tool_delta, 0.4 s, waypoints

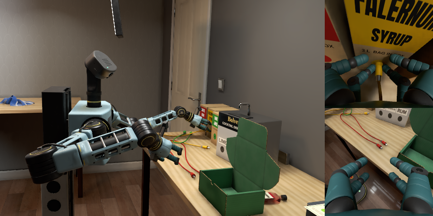R 44 391 1122, 43 57 70, 86 0 -52, 44, tips 19 -30 131, 19 30 131, -19 30 131, -19 -30 131. L 312 477 1928, 87 47 17, 30 -21 -93, 33, tips 19 25 110, 19 -25 109, -19 -13 131, -19 13 131. Base. Camera 546, 1 18 98, 100 -4 0

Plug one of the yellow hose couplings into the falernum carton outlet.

R500500500500500500501t500499500i500501501m500501501r500499501 L505498511488501479499t500500500i500500500m500518492r500487497 B500500500
